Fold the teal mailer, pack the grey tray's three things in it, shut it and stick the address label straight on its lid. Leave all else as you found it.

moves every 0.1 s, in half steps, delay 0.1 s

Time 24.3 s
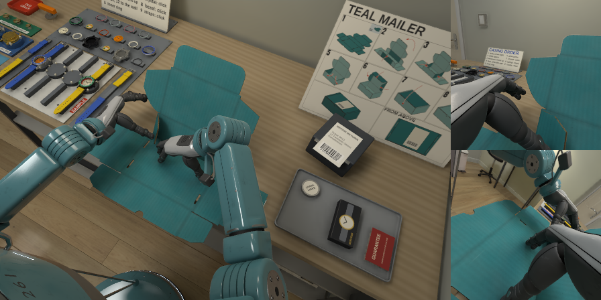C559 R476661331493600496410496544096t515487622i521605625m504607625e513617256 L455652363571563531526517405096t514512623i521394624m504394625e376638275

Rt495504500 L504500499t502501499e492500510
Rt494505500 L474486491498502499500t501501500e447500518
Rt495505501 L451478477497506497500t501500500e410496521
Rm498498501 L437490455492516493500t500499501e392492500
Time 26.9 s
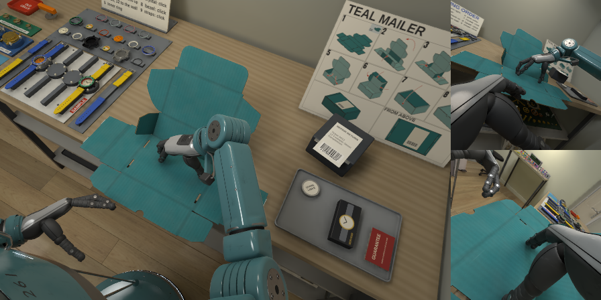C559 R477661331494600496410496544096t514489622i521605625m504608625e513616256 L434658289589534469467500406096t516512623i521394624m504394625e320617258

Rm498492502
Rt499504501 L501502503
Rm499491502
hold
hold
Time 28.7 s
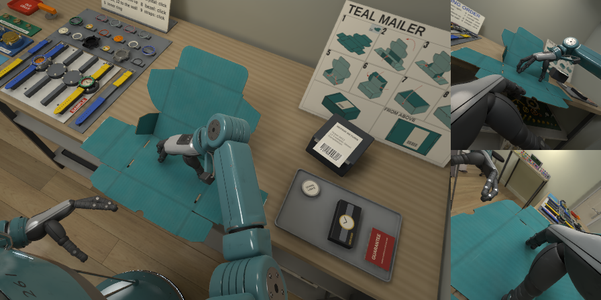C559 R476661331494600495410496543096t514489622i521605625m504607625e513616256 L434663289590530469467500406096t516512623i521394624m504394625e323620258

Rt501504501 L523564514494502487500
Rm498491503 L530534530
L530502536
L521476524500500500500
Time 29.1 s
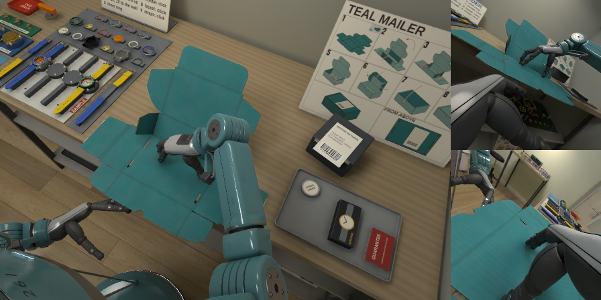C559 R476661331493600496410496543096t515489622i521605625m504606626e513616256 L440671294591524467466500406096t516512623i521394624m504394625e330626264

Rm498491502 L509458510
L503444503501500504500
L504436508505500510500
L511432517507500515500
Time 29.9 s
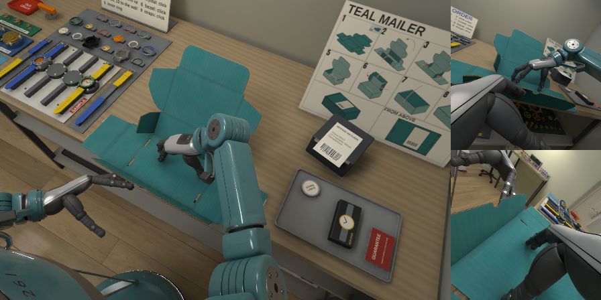C559 R476661332494600496410496543096t515489622i521605625m503607625e513616256 L444651301586541469467499406096t516512623i521396625m503395626e326623271

Rm501491502 L533490558511502523500i501497499m502496499
Rt501503501 L532502554510502520500i500497499
L525510543507500515500i499499499m502493498
Rm502491502 L514510526
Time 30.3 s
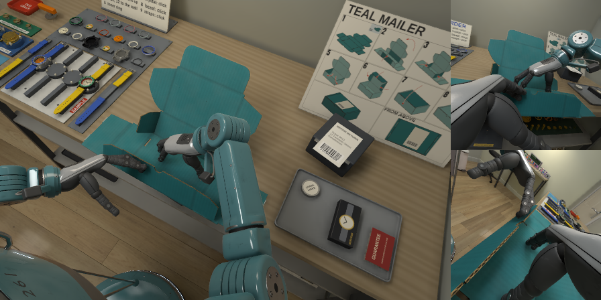C559 R476661332494600496410496543096t515489622i521605625m503606625e513616256 L451650312578556472467500406096t515512623i522395625m504398626e334627287

Rm502491502 L499504504502500505500m501491498
L480498478503500510500
L460500456504496514500m500492499
Rt501503500 L441512445506490519500
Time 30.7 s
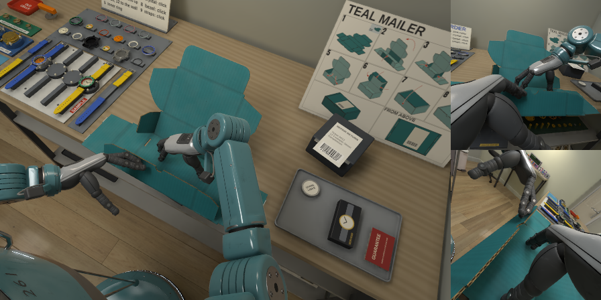C559 R476661332494600496410496544096t516489622i521605625m503606625e513616256 L448649310575560474467500406096t515512623i521399626m506392625e333626286

L427520453508484520500m499497500e454476420
L419518484507476515500m498500500
Rm502490502 L412514516507470509500m499504501
L408510538509466503500m499505501
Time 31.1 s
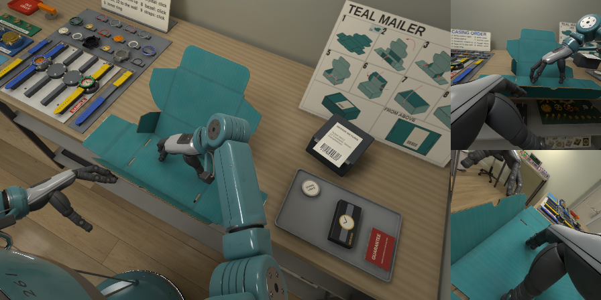C559 R477661332494600496410496544096t516489622i521605625m504607625e513616256 L432652304570570488481502402096t515512623i521399626m505389624e324621270

L415506544510468501500
L432504538508474501500
L455504527504480499500e494480462
L478504514
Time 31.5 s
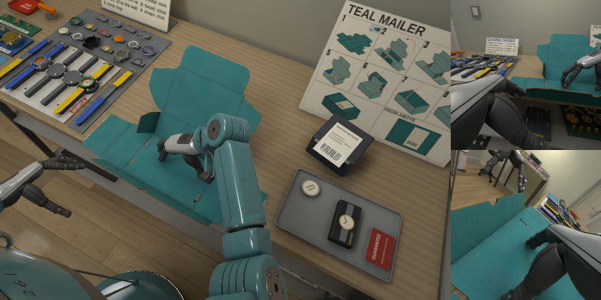C559 R477661332494600496410496544096t516489622i521605625m504607625e513616256 L415653313570571508503508400096t515512623i521399626m504393625e316611254

hold
L501502503
Rt500503501
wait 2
R503524491
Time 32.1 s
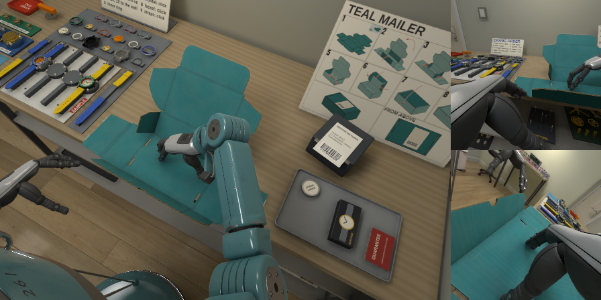C559 R477661332494600496410496544096t516489622i521605625m504607625e513616256 L414654314570571509504508400096t515512623i521399626m504393625e316611254

L502500501
hold
L502500501
Rm502490501
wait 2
Rm501490502
Rt500503500
Rm501492502
Rm500494502
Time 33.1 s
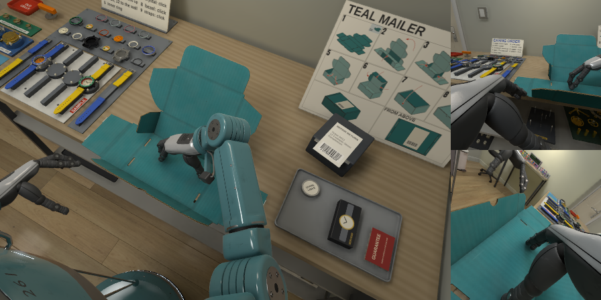C559 R477661332494600496410496544096t515490622i521605625m505603625e513616256 L414653313570571509504509400096t515512623i521399626m504393625e316611254

Rm500495502
Rm500496502
Rm500497502
Rm500498502
L504504514503498499500
Rm499499502 L512508534505498498500
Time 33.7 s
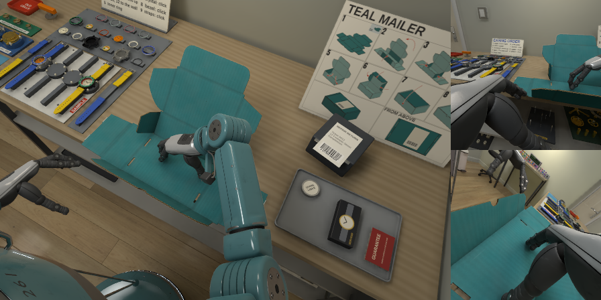C559 R477661331494600496410496544096t515490622i521605625m505603626e513616256 L414654314570570509504509400096t515512623i521399626m504393625e317612254

Rt501502501m499500502 L519512560508498496500
Rm499500501 L525518587510496497500
Rm499501501 L530520602512494496500e543550559
Rm499502501 L531518604512496496500
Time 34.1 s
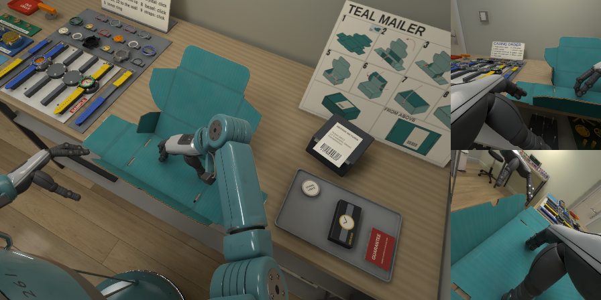C559 R477661331493600496410496544096t515490622i521605625m505603626e513616256 L418656328572568515507515401096t515512623i521399626m504393625e324621263

Rm499503500 L535506595510496497500
Rm499504500 L539490583
Rt502502500m499504500 L547476565503494499500
Rt502501500m499505500 L556468545502488501500e561532538
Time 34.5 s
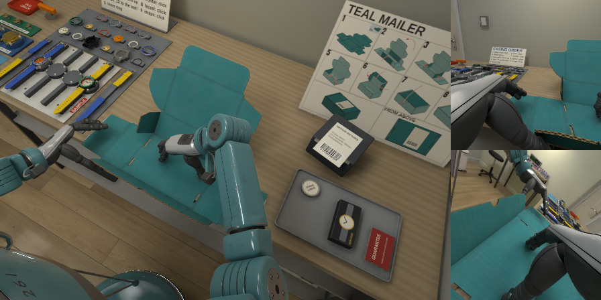C559 R477661331494600496410496543096t515491623i521605625m504603626e513616256 L425657345573565521509520403096t515512623i521399626m504393625e330626274

L567472515500484500500e580538509
Rm499505500 L574482488500482500500t501498501e593540477
Rm499506500 L567496466500486500500e585534456
Rt502501500 L550510454500492500500t503498501e560520449
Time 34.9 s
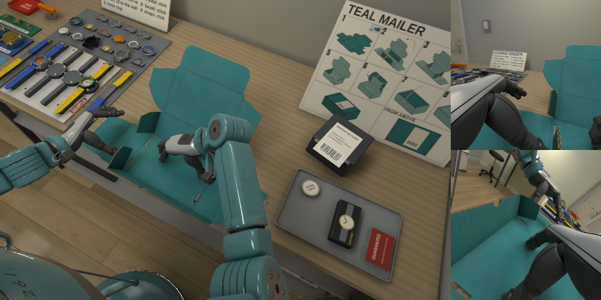C559 R477661331494600496410496543096t515491622i521605625m504604625e513616256 L440651349570565529521521404096t514512623i521398626m504393625e350635274

Rm499507500 L531514460500496500500e534508459
Rt503501500 L516510478t502500500
Rm498507500 L502496507t501502499
Rm498507500 L490480535
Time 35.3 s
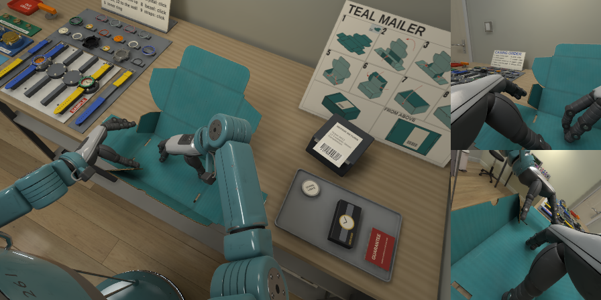C559 R477661331494600496410496543096t515492622i521605625m504605625e513616256 L446653342569565531523521405096t516510624i521398626m504393625e355636268

L473470558
Rm499505500 L452470570498502499500
L438480555496506494500t499501500e429474551
L431500520493510489500e411464524
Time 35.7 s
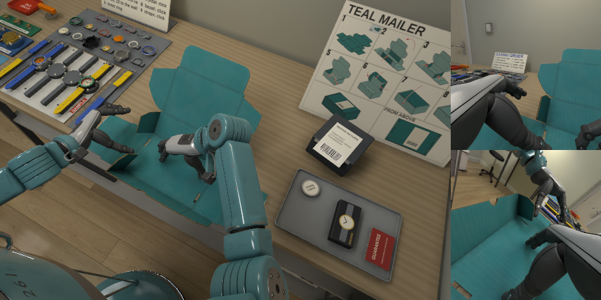C559 R477661331494600495410497543096t515492622i521605625m503609625e513616256 L438647353570565530522520405096t516512623i521398625m504393625e346633280

Rt503501501m500502500 L441516475490512486500
Rm500501500 L461520431489514483500
L476522405487514483500
Rm500501500 L484524395487516483500
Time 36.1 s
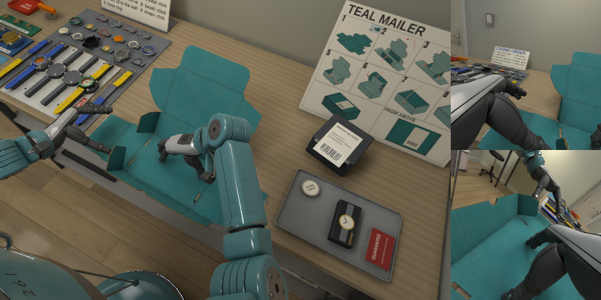C559 R477661331494600495410497543096t515491622i521605625m504609625e513616257 L428649345579558518515511402096t515512623i521398625m504393625e331626271

Rm500499500 L485526397490516482500
L484526401490514480500
Rm500497501 L484534418492512476500
L486544444495508471500
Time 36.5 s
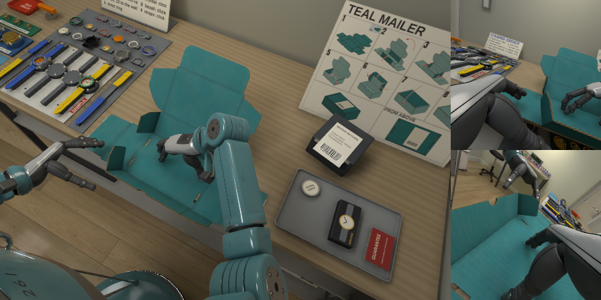C559 R477661331495600495410498543096t515491622i521605625m503610624e513616257 L425654323588547505505502400096t515512623i521398625m504393625e325620253

Rm501496502 L488544466498506470500
Rm501495502 L490536480498504474500
L495524490500502483500
Rm501494502 L499512497
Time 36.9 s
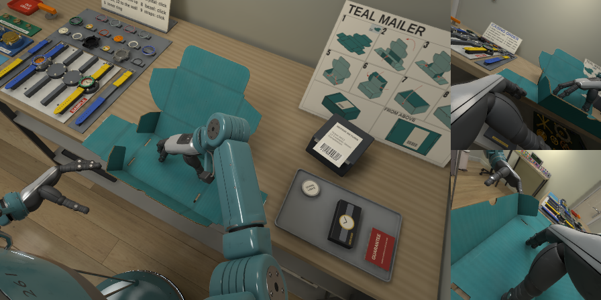C559 R477661331495600495410497543096t515490622i521605625m504610625e513616257 L423661316595531501501500400096t515512623i521398625m504393625e329620246

Rm501493502
L501500503
Rm501492502
hold
Rm500491502
Rt503502500
Rm500490502
hold
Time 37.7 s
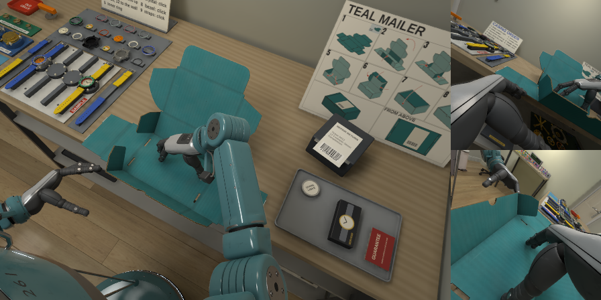C559 R477661332494600495410497543096t516490622i521605625m504609625e513616257 L422662315596528501501500400096t515512623i521398625m504393625e330621245

Rm501489502
Rm501488502
hold
Rm501487502
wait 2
Rm500487503
hold
Rt502503501
hold
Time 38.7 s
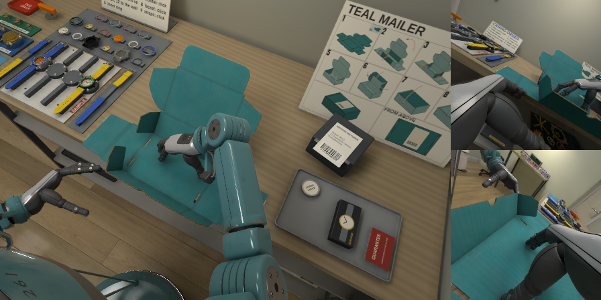C559 R477661332494600496410496543096t516490622i521605625m504606625e513616256 L422662315596528501501500400096t515512623i521398625m504393625e330621245

Rm501489502 L501514503498502493500
L501530504499504485500e523518508
L507540517500506481500e533530522
L513542530500506483500e535536538
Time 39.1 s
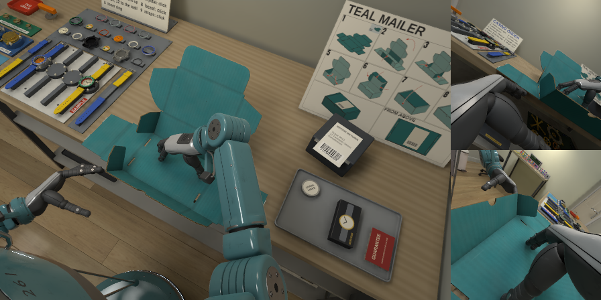C559 R477661332494600496410496543096t516489622i521605625m504605626e513616256 L423667316598519499499500400096t515512623i521397625m504393625e334624247

L518522538500504489500
Rm501490502 L520494539
L509468529500504506500
Rt501503501 L498450518500508513500
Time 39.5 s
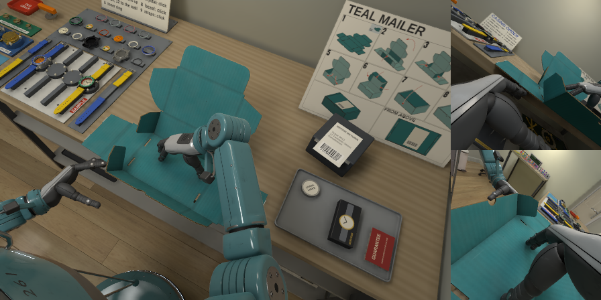C559 R477661332494600496410496544096t516489622i521605625m504606626e513616256 L426668323599514496496500400096t515512623i521397625m504393625e337628254

Rm501491502 L496444511502518518500i500496499
Rm501491501 L502446511503526520500i501495498
L509454518504532518500i501495498
L516464520504536514500i502496499
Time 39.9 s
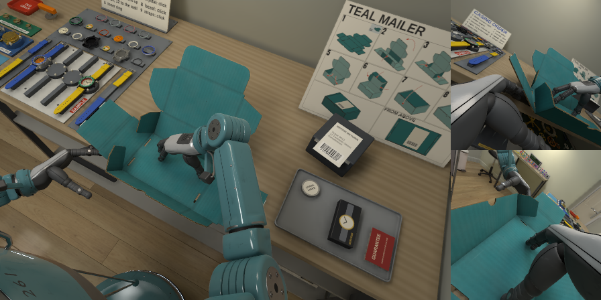C559 R476661332494600496410496544096t516489622i521605625m504605625e513616256 L425657325595527483482500402096t515512623i520395624m504394625e323621267

L527472526504538512500i502497499
Rm501492502 L536474532505538510500
L535480533504532508500i502499500
Rm501493502 L530488534502526505500i502500500
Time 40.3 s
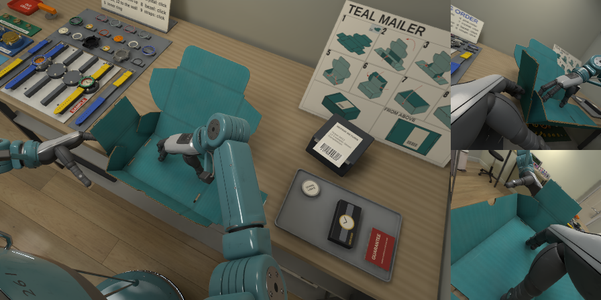C559 R476661332494600496410496544096t516489622i521605625m504605625e513616256 L432651330583536458455500411096t515513623i521392623m504394625e320607304

L514500545500518500500
L497514563498512495500i502501500
R503522491 L496528579496506494500i501501500
R503518492 L502534590496504494500e555530524
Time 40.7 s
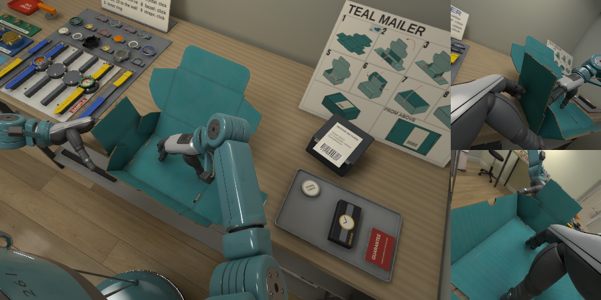C559 R477661332494600496410497544096t516490623i521605625m504606625e513616256 L432653340579534450447500415096t515513623i522393623m504394625e324605312

R503504492 L515526586498502495500i500502501e561530526
R501484490497502497500m501493502 L525514574499500497500i500500501
R496464488501508492500t500500501 L528506560i499500500
R488452485509516486500t499497500m500502499 L525502549i499500500
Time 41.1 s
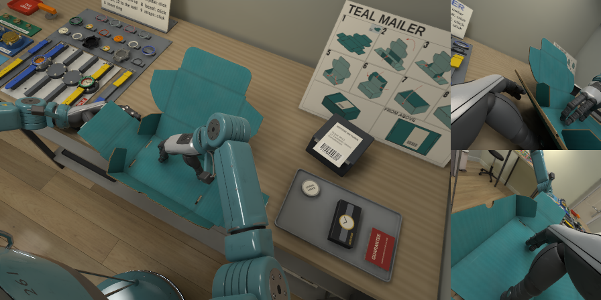C559 R477657330497600495411499546095t517492623i521605625m505599627e515616255 L436657358580530448445500416096t515512623i522394624m504394625e339611320

R482454479513522481500t499496500m499506499 L517500531
R481458476514526479500m499506498 L508500513
R482466473510530484500m499504499 L503502503
R485476469505534491500
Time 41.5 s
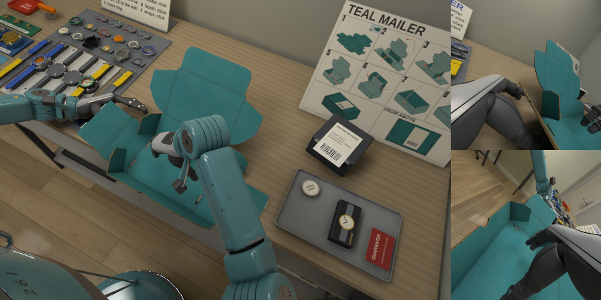C559 R473648325510599504422505562096t516488623i521605625m504605625e517619249 L439657362580531448446500416096t515512623i521396625m504394625e343611322

R492482468503536497500m500501500
R492482468502538501500
R492484468499540502500
R489488471498540499500
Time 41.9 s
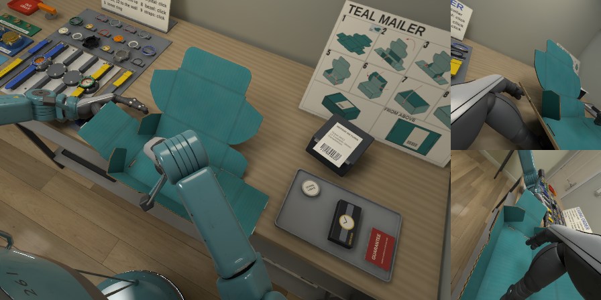C559 R472644318512599502442505581096t516488623i521605625m504606625e516622243 L439657362580531448446500416096t515512623i521396625m504394625e343611322

R486494478498538499500
R483500483500538500500
R482504485500540500500
R482504485500540500500
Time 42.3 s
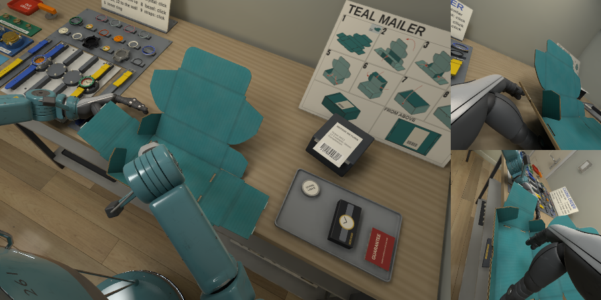C559 R468644314512599499468505595096t516488623i521605625m504606625e510627241 L439657362580531448446500416096t515512623i521396625m504394625e343611322

R483504488500538500500
R483506488500538500500
R486518491502534501500e472512496
R489536496504530499500e480512485
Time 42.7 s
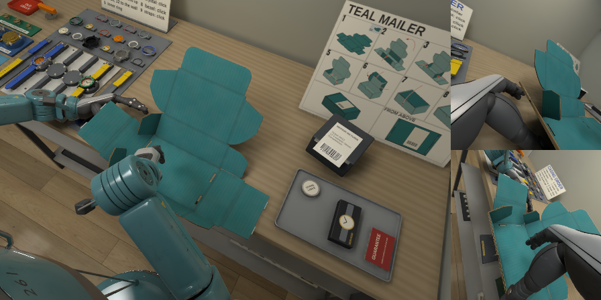C559 R465645312511599496492505600096t516488623i521605625m504606625e504629240 L439657362580531448446500416096t515512623i521396625m504394625e343611322

R498560506507524498500e487514472 L500500500
R504580512509516499500e492514461
R506576508509508499500e499510461
R502558501e502506469
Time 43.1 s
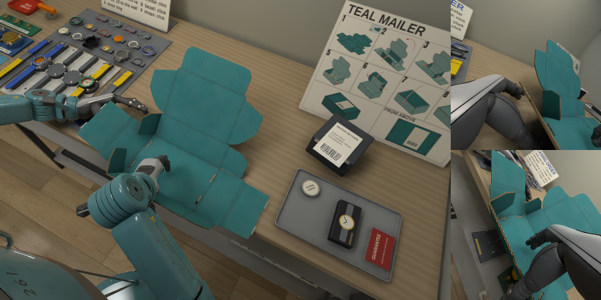C559 R465660313511599500508499600096t516488623i521605625m504606625e501633233 L439657362580531448446500416096t515512623i521396625m504394625e343611322

R500538494e503504480
R501534492t499500500
R503532492
Rm502498502
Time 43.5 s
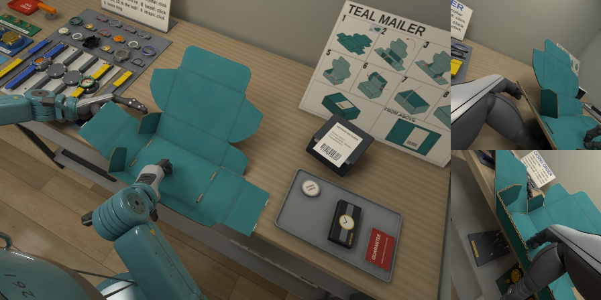C559 R465662313512599506509493599096t515487623i520606624m503608624e501633230 L439657362580531448446500416096t515512623i521396625m504394625e343611322

Ri501500500
R504526495487500502500m502497503
Rm503497503
Ri501500500m503496503
Ri501500500m503496503
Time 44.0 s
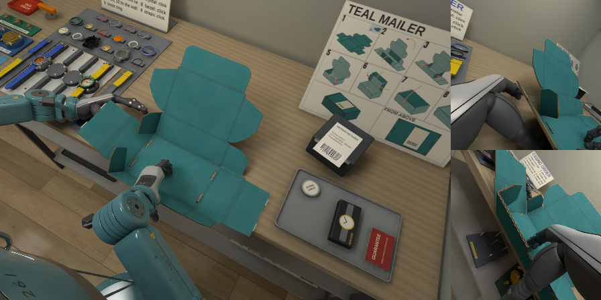C559 R465662313512599508509491599096t515488623i521605624m504608624e501633229 L439657362580531448446500416096t515512623i521396625m504394625e343611322

R501528496
Rm502495503
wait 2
Rm503495504
hold
R502528494
Ri500502499
Rm503495502
R502530494482496502500 L503500503
R506528496482490502500i500503499m503494502 L516492502495498507500
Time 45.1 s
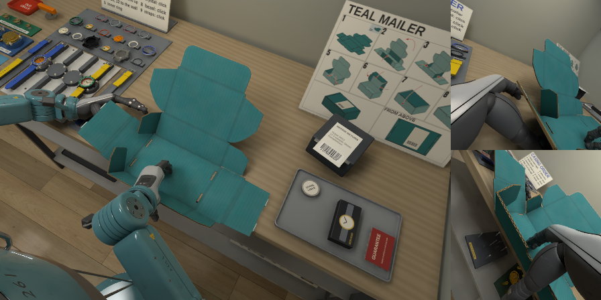C559 R465662313512599508509491599096t515488623i521604625m504607626e502633229 L439657362580531448446500416096t515512623i521396625m504394625e343611322

R510528495480484502500i500504499 L534484501493500514500
R516526497478476501500 L549476500491502520500
R520526497477468500500 L553474500488506521500e526440558
R522524497477464500500i500499500 L546482497488514517500e542444555
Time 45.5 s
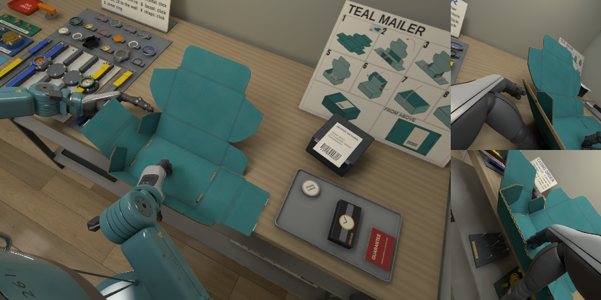C559 R467662313512599507496493600096t515488623i521607624m504606625e508631230 L446654361576537446446489417096t515513623i521396625m504394625e346602331

R522526497477464500500 L534492495486522510500e551464541
R522526497479466499500t501500500 L523496489488524504500t502499501
R522526497480466497500m503495502 L514496479489522502500
R522528499480464497500 L502494465490516499500
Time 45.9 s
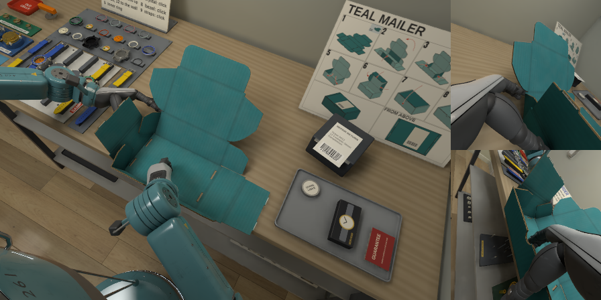C559 R471661314512599506472497596096t515488623i521606624m504606625e516626231 L452651359564536432435479427096t514513623i521395625m504394625e354597336

R522528499480466497500 L494496458492510497500
R518528496480472497500t499501500 L491498459495506496500t503499501
R515528495480480495500 L493500470497504497500i500499500
R510528495482488496500
